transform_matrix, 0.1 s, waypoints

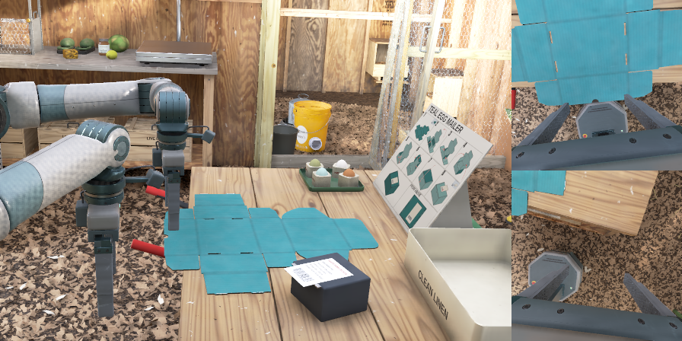R 389 -414 955, 0 0 -100, 0 -100 0, 128. L 522 -19 917, 0 0 -100, 0 -100 0, 128. Base. Camera 443 -1368 1510, 19 92 -33, 98 -19 5
right matrix: 1.000 0.000 -0.001 0.389 0.000 -1.000 0.002 -0.414 -0.001 -0.002 -1.000 0.955; gripper: 0.128
left matrix: 1.000 0.000 -0.002 0.522 0.000 -1.000 0.002 -0.019 -0.002 -0.002 -1.000 0.917; gripper: 0.128
base: 0.000 0.000 0.000

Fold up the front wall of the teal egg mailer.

right matrix: 1.000 0.000 0.000 0.388 0.000 -1.000 0.000 -0.414 0.000 0.000 -1.000 0.947
left matrix: 1.000 0.000 -0.001 0.521 0.000 -1.000 0.001 -0.019 -0.001 -0.001 -1.000 0.910
